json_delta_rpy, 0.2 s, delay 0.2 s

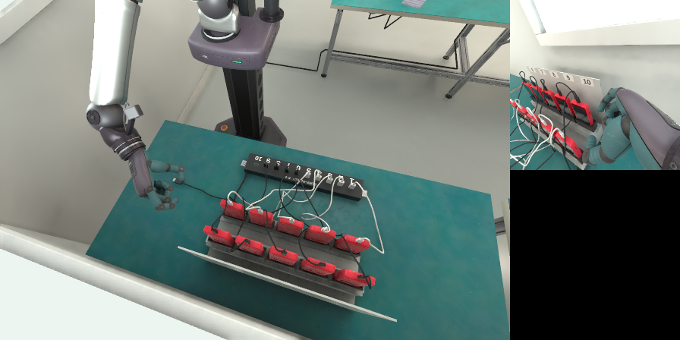R 651 114 235, -11 71 -69, 98 21 6, 28, tips 15 17 107, 16 77 107, 6 44 74, -10 41 66, -21 39 59. Base. Camera 796 372 754, -42 -18 -89, -28 96 -6

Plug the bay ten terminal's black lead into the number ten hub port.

{"arm": {"position": {"x": -13.5, "y": -22.3, "z": -22.0}, "rotation": {"roll": -1.9, "pitch": -0.4, "yaw": 8.1}}}
